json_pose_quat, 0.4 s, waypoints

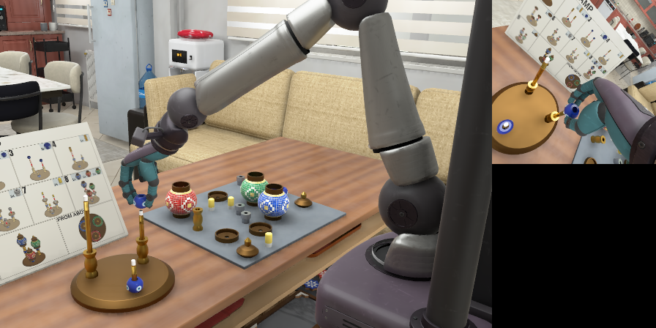R 563 181 168, 2 0 -100, 99 15 2, 26, tips 15 25 124, 24 66 125, 6 67 125, -10 43 56, -22 41 51. Base. Camera -220 772 566, 61 -73 -31, -76 -65 2
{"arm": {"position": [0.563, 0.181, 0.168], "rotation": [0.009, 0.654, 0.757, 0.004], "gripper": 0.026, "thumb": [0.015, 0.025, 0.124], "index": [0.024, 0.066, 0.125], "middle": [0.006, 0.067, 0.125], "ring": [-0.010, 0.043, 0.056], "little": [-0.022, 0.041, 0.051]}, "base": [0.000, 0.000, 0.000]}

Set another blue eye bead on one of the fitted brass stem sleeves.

{"arm": {"position": [0.566, 0.181, 0.155], "rotation": [0.012, 0.653, 0.757, 0.007], "gripper": 0.011, "thumb": [0.015, 0.034, 0.122], "index": [0.023, 0.062, 0.124], "middle": [0.006, 0.064, 0.124], "ring": [-0.011, 0.043, 0.056], "little": [-0.021, 0.041, 0.051]}, "base": [0.000, 0.001, 0.000]}
